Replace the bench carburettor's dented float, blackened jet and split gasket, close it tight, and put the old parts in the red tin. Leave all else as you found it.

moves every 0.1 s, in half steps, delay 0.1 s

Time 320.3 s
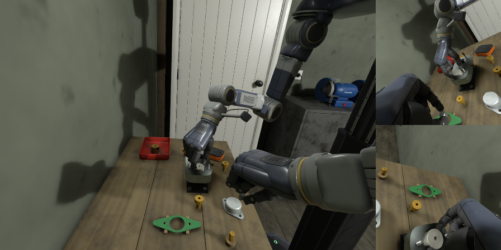C523 R515586371500600500436500423018t515524624i515570625m506544569r490541561l479540556e590556436 L532565319484595526550531419001t514465624i516442625m507456570r490459562l478460557e603558325

Rt500496500i500504500m500500502r500500502l500500502
Ri500502500m500500504
Rm500500504l500499502
Rm500500503r500500502l500500502
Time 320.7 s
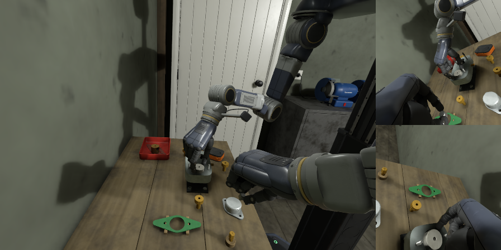C523 R515586371500600500436500423024t514520624i515575625m506543571r490541563l479540557e590556436 L532565319484595526550531419001t514465624i516442625m507456570r490459562l478460557e603558325

Rm500500502
Rr500500502l500500502
hold
Rr500499501
hold
R502496502
R504476502
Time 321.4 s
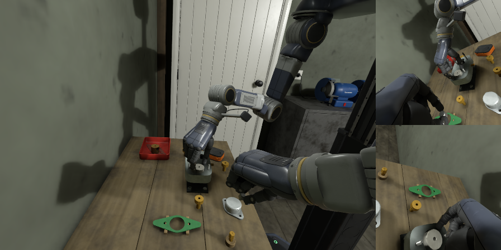C523 R515586371500600500436500423024t514519624i515575625m506543574r490540566l478539560e590556436 L532565319484595526550531419001t514465624i516442625m507456570r490459562l478460557e603558325

R504454502498500500500 L500498504
R503438510498500502500 L496502522496500498500
R506436526498498502500 L490506545494502497500
R513450559494496504500 L480508572490502495500
